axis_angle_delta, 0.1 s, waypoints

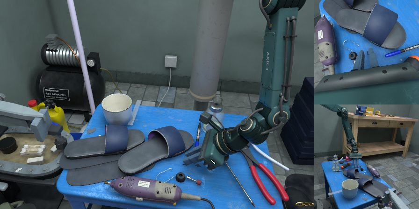R 413 -43 38, -13 -65 -75, -98 19 0, 15. Camera 894 -66 624, -77 -12 -63, -15 99 0

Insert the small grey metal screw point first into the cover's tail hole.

position: -0.2 -0.4 -1.8; rotation: -0.10 0.04 0.99 1.2
